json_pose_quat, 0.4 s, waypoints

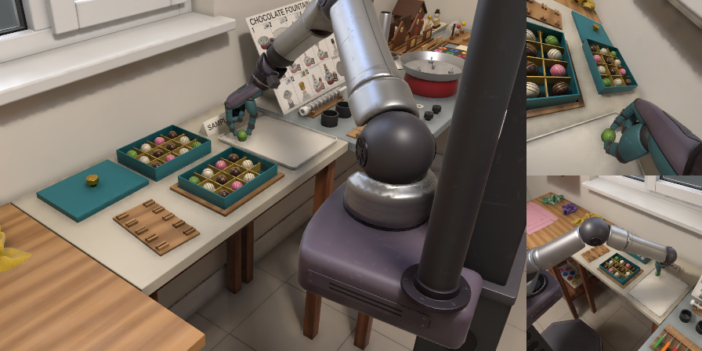R 567 -358 791, -4 -3 -100, 84 54 -5, 10, tips 15 28 125, 15 63 126, 6 44 71, -10 40 63, -21 39 58. Camera -114 718 1430, 42 -74 -52, -86 -50 2
{"arm": {"position": [0.567, -0.358, 0.791], "rotation": [0.012, -0.478, -0.878, 0.024], "gripper": 0.010, "thumb": [0.015, 0.028, 0.125], "index": [0.015, 0.063, 0.126], "middle": [0.006, 0.044, 0.071], "ring": [-0.010, 0.040, 0.063], "little": [-0.021, 0.039, 0.058]}}

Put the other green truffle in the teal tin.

{"arm": {"position": [0.566, -0.358, 0.798], "rotation": [0.011, -0.474, -0.880, 0.024], "gripper": 0.000, "thumb": [0.016, 0.035, 0.123], "index": [0.016, 0.057, 0.124], "middle": [0.006, 0.044, 0.067], "ring": [-0.010, 0.041, 0.060], "little": [-0.020, 0.040, 0.055]}}
